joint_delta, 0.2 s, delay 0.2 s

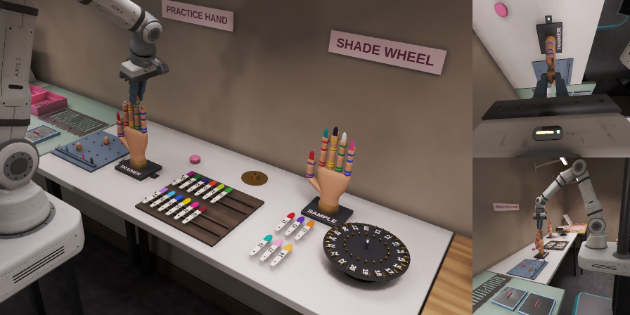R joints 1 12 113 19 57 -102, 505 55 1054, 0 27 -96, -100 0 0, 16. Torso joints 491. Base. Camera -358 -896 1558, 72 49 -49, 58 -82 4

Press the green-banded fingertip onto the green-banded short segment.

R500507505501490497484 B500500500
